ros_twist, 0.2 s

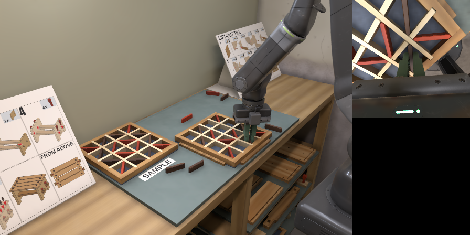R 420 -7 32, -1 0 -100, -63 -78 0, 7. Base. Camera -85 767 575, 66 -59 -46, -67 -74 -1

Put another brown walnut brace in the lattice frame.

twist: {linear: {x: -0.001, y: -0.002, z: 0.006}, angular: {x: 0.00, y: 0.00, z: 0.00}}
gripper: {position: 0.018}
cmd_vel: {linear: {x: 0.000, y: 0.000}, angular: {z: 0.00}}
